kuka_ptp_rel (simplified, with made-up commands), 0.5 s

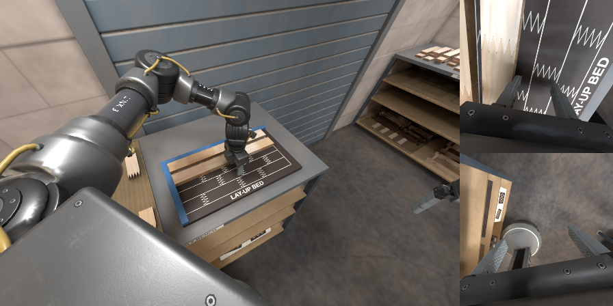R joints 119 42 -122 108 -73 17 152, 505 -330 231, 0 0 -100, 0 -100 0, 110. L joints 91 28 -116 94 -64 -1 -57, 529 236 45, 0 0 -100, -55 -84 0, 54. Torso joints 805. Base. Head 29 49. Camera 119 38 648, 58 32 -75, 48 -88 0

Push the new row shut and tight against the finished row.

L: PTP_REL {A1 -0.38, A2 1.49, A3 -0.69, A4 -2.78, A5 0.88, A6 0.89, A7 -3.99}
